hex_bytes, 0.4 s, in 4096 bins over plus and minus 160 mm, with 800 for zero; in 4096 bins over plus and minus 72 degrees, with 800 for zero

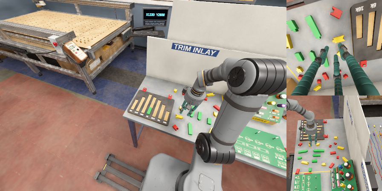R 285 629 387, -2 100 0, -99 -1 -14, 40. Base. Camera 680, 0 77 64, 100 0 0

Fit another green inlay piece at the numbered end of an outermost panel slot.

9BA3947F78067FC80BB00800800800
